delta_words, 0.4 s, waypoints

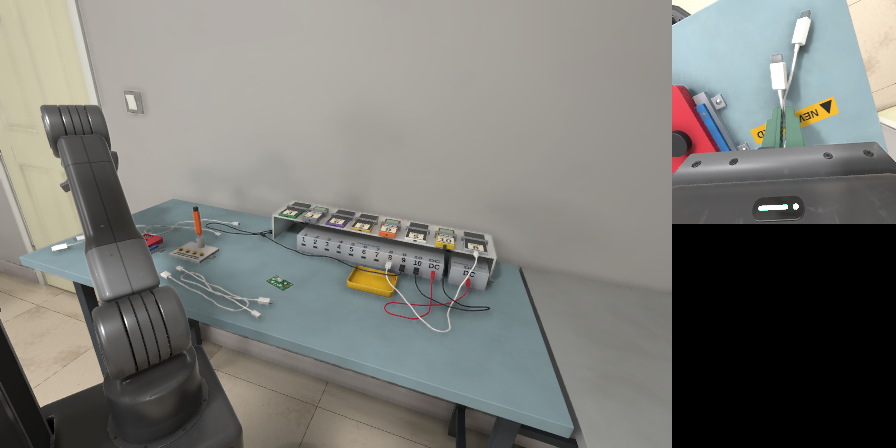R -724 470 924, -15 97 -20, -80 0 61, 3. Base. Camera 505, 2 40 92, 100 -5 0

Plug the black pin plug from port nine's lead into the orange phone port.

R right 4 down 18 away 5 ccw 1 open 19 B500500500
